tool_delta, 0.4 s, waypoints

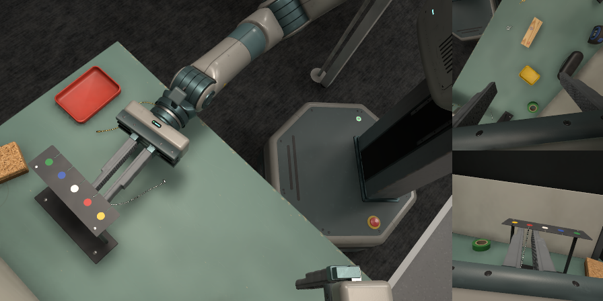R -120 707 179, -58 0 -81, -81 1 58, 16. L 174 530 -42, 0 100 0, 3 0 -100, 128. Camera 1663, 12 93 35, 99 -13 0

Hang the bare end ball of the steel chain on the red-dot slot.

R498497473500500500500 L500500500500500500500
